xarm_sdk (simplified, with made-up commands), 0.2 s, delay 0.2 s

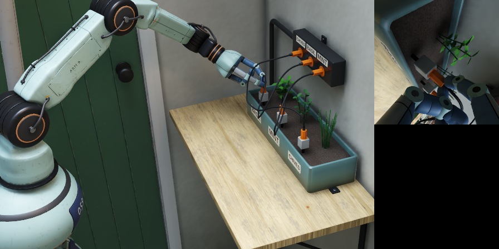R 642 287 146, 73 -44 -53, 45 -28 85, 29, tips 0 27 99, 8 17 149, -11 18 150. Camera 402 -1213 985, 0 84 -54, 99 -6 -8
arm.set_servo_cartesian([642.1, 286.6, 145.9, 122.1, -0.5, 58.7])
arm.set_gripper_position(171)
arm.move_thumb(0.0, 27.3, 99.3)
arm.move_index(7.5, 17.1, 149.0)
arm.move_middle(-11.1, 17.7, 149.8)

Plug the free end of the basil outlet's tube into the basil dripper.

arm.set_servo_cartesian([648.6, 283.3, 150.6, 122.8, -0.2, 58.7])
arm.set_gripper_position(95)
arm.move_thumb(0.0, 28.2, 101.7)
arm.move_index(7.2, 6.1, 147.0)
arm.move_middle(-3.7, 9.4, 146.6)
